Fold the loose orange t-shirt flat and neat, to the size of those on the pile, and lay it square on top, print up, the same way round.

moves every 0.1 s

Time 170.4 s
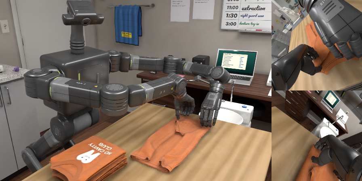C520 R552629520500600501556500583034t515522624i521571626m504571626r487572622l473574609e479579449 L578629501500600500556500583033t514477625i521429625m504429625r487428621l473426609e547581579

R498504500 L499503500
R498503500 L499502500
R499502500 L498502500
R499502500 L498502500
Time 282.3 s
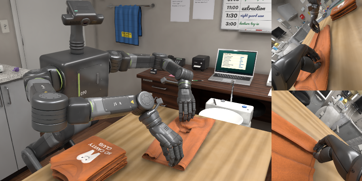C520 R529629432503600498584497447007t515537623i522559626m504560625r487561622l471564610e439569404 L551627507497597474508526596010t515465624i522441626m503440625r487436623l471436610e532584616

R499495500i499507499m500507500r501506499 L499495500t501510501i499491500m501492500r501496498l501494499
R499494500t500497500 L499494500t500503500i500498500m500496500
R499492500 L499492500
R498490500 L498490500m500501500r500499500
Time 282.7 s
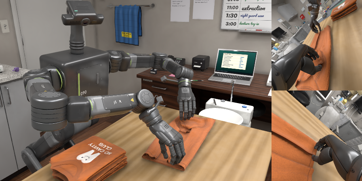C520 R529627432503600498584497446024t515527624i521566625m504566625r488566621l472568609e439568404 L551625507497597474508526596027t515474624i521432625m504432625r488432621l472430609e532583616

R498487500 L498487499e501493500
R499485500 L499485499
R499484499 L499483500
R499483499 L499483500
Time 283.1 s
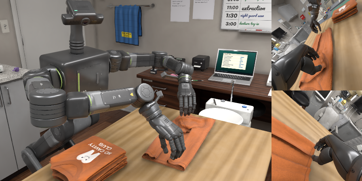C520 R529621432503600498584496446024t515527624i521566625m504567626r488567621l472569609e439566404 L551619507497597474508526596026t515474624i521433625m504433625r488432621l472430609e533581616

R499481499 L499481500
R499481500 L499480499
R498483500 L499483500
R498485500 L498486500
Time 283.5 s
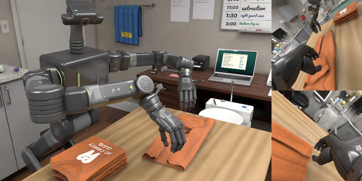C520 R529614432503600498584496446024t515527624i521566625m504567626r488567621l472569609e438563404 L551612507497597474508526596026t515474624i521433625m504433625r488432621l472430609e533580616

L499491500
R499497500
R499499500
hold
hold
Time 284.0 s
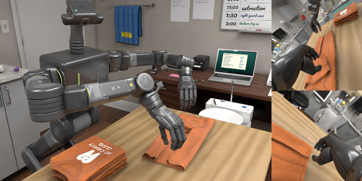C520 R529613432503600498584496446024t515527624i521566625m504567626r488567621l472569609e438562404 L551611507497597474508526596026t515474624i521433625m504433625r488432621l472430609e533579616

R499498505500496500500t500495500i500505500m500505500r500506500l500506500e499496500 L503499498501501499500t500506500i500494500m500494500r500494500l500494500
R499497509500493500500t500489500i500511500m500511500r500511500l501511500 L508499497502503499500t500511500i500488500m500488500r500488500l501490500
R499497513500490500500t500485500i500515500m500515500r500515500l501515500 L512499496502504500500t500514500i500486500m500486500r500488500l500487500
R499497515500489500500 L514499496502505500500r500491500
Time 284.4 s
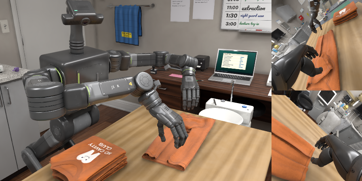C520 R529612435503600498589497454043t515518624i521576625m504576626r488577621l473579609e438561405 L554611507497597476511524596046t515483624i521422625m504422625r488422621l473420609e535580613

R499497516500488500500 L515499495503505500500r500495500l500495500
R500496517500488500500l500502500 L515499495503505499500
R500497518500487501500 L515499495503506499500
R500497520500486501500 L515500495504506499500
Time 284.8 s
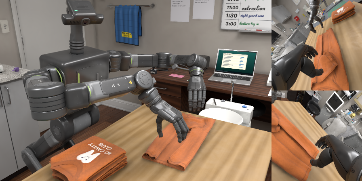C520 R529611443502600499596498472055t515512624i521582625m504582626r488582621l473585609e439561405 L562611505495598481519520596056t515489624i521418625m504418625r488417621l472415609e539581606

R501497522500485500500 L515500495504506500500
R501497522500484500500 L515500495504506500500
R502497523500484501500 L515500495504507499500
R502498524500483501500e509498505 L514500495504507499500
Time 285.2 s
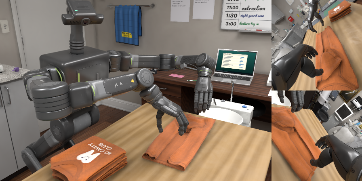C520 R531610452501600499600498494055t515512624i521582625m504582626r488582621l473585609e441561406 L568612503494599487528514595056t515489624i521418625m504418625r488417621l472415609e542581598

R503498525500483500500e510498506 L512501495504507499500e508496478
R504498525500483500500 L510501496504507499500
R505497526500482500500 L507500496504507499500
R506499527500481501500 L506501497504506499500
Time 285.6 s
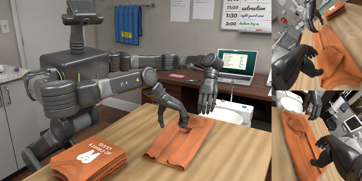C520 R533610463501600499598499519055t515512624i521582625m504582626r488582621l473585609e446561409 L573613501494600493538509592056t515489624i521418625m504418625r488417621l472415609e545580589

R507499528500482500500 L505502496503505499500
R508499528500482500500 L505503497502504499500
R509499529499483500500 L504503497502503499500
R510499531499484500500 L504502497503503499500
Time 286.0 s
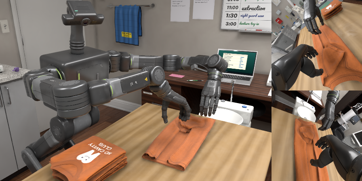C520 R537610475501600498591500542055t515512624i521582625m504582626r488582621l473585609e453563414 L575614500494600497543505590056t515489624i521418625m504418625r488417621l472415609e546580584

R511501533500485499500e523504519 L503502498503504499500
R512502534500485499500e523504521 L503503498502504499500
R513502535500486499500e523504523 L502503498502504499500
R513502535500486500500 L501503498502504499500
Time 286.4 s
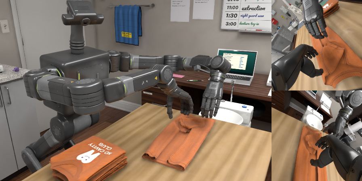C520 R543611489502600498580500560056t515512624i521582625m504582626r488582621l473585609e462565422 L577616500495600500548502588056t515489624i521418625m504418625r488417621l472415609e547579580

R512503533500486500500 L500503499502503500500
R511504531500485499500 L499503499502502500500
R510504528500486499500 L498503499
R509504525500486499500 L498503500
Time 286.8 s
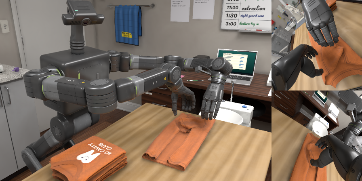C520 R548613501502600498566500575056t515512624i521582625m504582626r488582621l473585609e471569432 L577618500495600503550500587056t515489624i521418625m504418625r488417621l472415609e547579577

R508504522500486499500 L499503500
R506504518500487499500 L499503500
R505504514500491499500 L498503499
R504505511500495500500 L498503500
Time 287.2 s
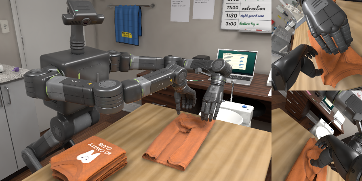C520 R551615508503600498553500585056t515512624i521582625m504582626r488582621l473585609e476572440 L577620500495600503550500587056t515489624i521418625m504418625r488417621l472415609e547580577

R504506509 L499502500
R504507508500499500500 L499502500
R504507507 L499502499
R504507505500498499500 L498503500
